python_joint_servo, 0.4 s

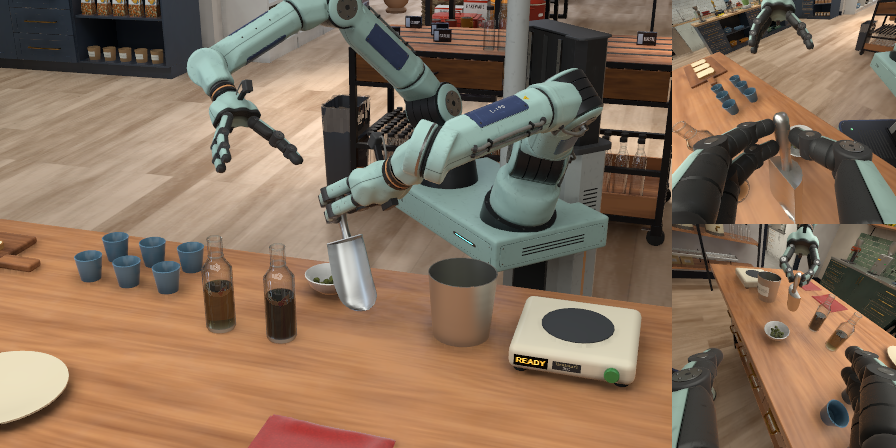R joints -24 43 -24 74 30 91 -58, 658 68 209, -8 84 -53, 96 21 19, 152, tips 0 -92 176, 15 90 178, -15 90 178. L joints 56 39 50 64 -26 105 -46, 621 402 207, 16 -80 -58, -99 -12 -11, 13, tips 0 17 176, 15 -20 177, -15 -17 177. Torso joints 461. Camera 1265 1777 804, -38 -84 -38, -91 42 -2
right.servo_j([-0.425, 0.759, -0.412, 1.293, 0.521, 1.581, -1.006])
right.gripper.move(0.152)
right.move_thumb(0.000, -0.092, 0.176)
right.move_index(0.015, 0.090, 0.178)
right.move_middle(-0.015, 0.090, 0.178)
left.servo_j([0.983, 0.674, 0.865, 1.116, -0.460, 1.839, -0.800])
left.gripper.move(0.013)
left.move_thumb(0.000, 0.017, 0.176)
left.move_index(0.015, -0.020, 0.177)
left.move_middle(-0.015, -0.017, 0.177)
torso.move(0.461)

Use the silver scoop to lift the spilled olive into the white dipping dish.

right.servo_j([-0.425, 0.758, -0.413, 1.295, 0.522, 1.578, -1.006])
left.servo_j([1.041, 0.542, 0.875, 1.352, -0.425, 1.444, -0.754])
left.gripper.move(0.000)
left.move_thumb(0.000, -0.001, 0.168)
left.move_index(0.015, -0.006, 0.171)
left.move_middle(-0.015, -0.004, 0.172)
